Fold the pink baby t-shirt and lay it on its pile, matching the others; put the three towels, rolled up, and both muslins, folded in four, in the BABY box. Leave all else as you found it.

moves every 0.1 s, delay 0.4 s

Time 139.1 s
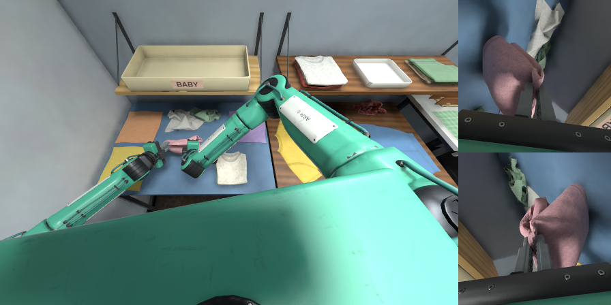C560 R454658359478549584488584448007e536578343 L426659355522549585488415552008e361617233

R525492498503501500500 L524491497503499500500
R526492498e523504503 L526492497
R527493497502500500500e528506503 L528494497502500500500
R528494497502500500500 L529494498502500500500
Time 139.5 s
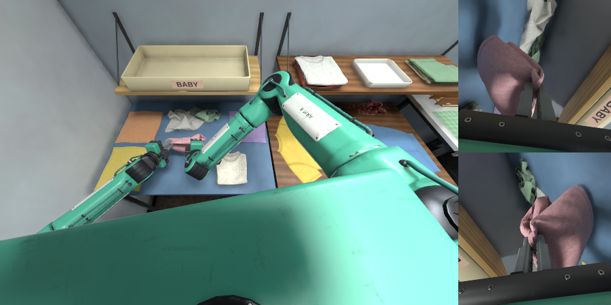C560 R460654358479544587488587453007e539576345 L431655354522544587487413547008e365621232

R529495498502501500500 L529495497502500500500e517513508
R528496498502501500500e529506500 L528496497e517513508
R527497497e536513498 L527497497501500500500
R527498498e537514496 L527498497
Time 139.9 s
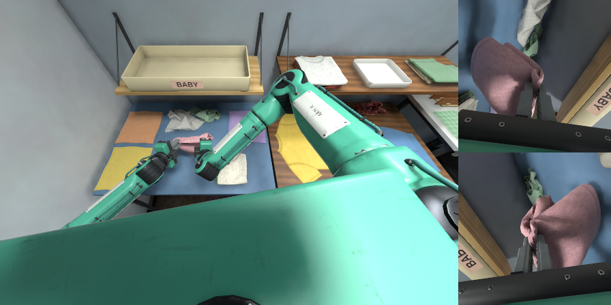C560 R470651357479542588487588455007e549576346 L442652353521541589487411544008e371628233

R526499498501500501500e536513495 L526499497
R524500497e534514493 L525500497
R524499497e532509493 L524499498
R524499497e529505494 L524499497
